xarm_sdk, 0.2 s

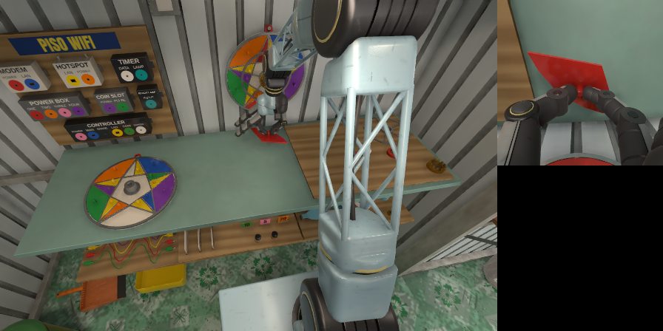R 724 -31 109, 2 3 -100, 11 99 3, 5, tips 0 -16 175, 30 126 156, 0 13 178, -30 126 155. Base. Camera 18 189 723, 65 -13 -75, -19 -98 0
arm.set_servo_cartesian([723.6, -30.6, 109.1, 178.4, 0.9, 173.6])
arm.set_gripper_position(31)
arm.move_thumb(0.0, -15.8, 175.4)
arm.move_index(30.3, 126.0, 155.5)
arm.move_middle(0.0, 12.9, 177.6)
arm.move_ring(-30.3, 126.4, 155.2)
base.move(0.0, 0.0, 0.0)

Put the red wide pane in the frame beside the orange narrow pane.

arm.set_servo_cartesian([702.7, 16.4, 109.1, 179.0, -0.6, 160.1])
arm.set_gripper_position(0)
arm.move_thumb(0.0, -2.2, 169.9)
arm.move_index(30.3, 126.6, 155.4)
arm.move_middle(0.0, -9.6, 167.0)
arm.move_ring(-30.3, 126.7, 155.0)
